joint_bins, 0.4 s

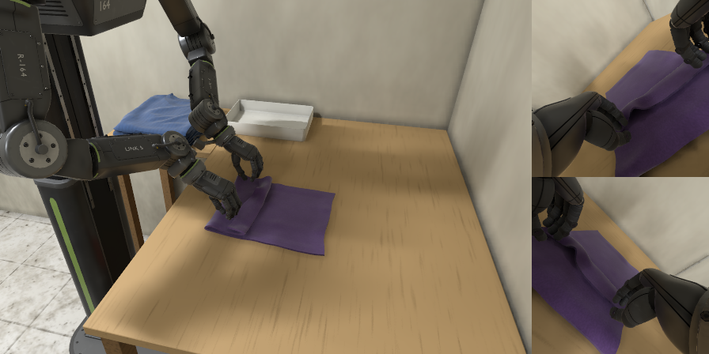R joints 6 28 -70 96 -32 -59 84, 348 -67 41, 14 1 -99, 99 5 14, 8, tips 13 30 103, 18 49 105, 4 53 105, -11 52 102, -23 54 92. L joints 11 32 -74 96 -29 -57 87, 359 87 43, 14 -1 -99, -99 6 -14, 9, tips 13 -29 104, 17 -51 105, 3 -51 105, -11 -53 102, -24 -66 92. Torso joints 940. Base. Camera 610 -766 612, -19 82 -54, 97 23 0

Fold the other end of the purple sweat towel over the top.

128 125 128 120 126 132 130 38 126 119 131 128 132 129 128 129 129 128 128 128 128 128 128 128 125 128 120 127 133 130 40 128 128 128 128 128 128 128 128 128 128 128 128 129 129 128 128 128 128 128
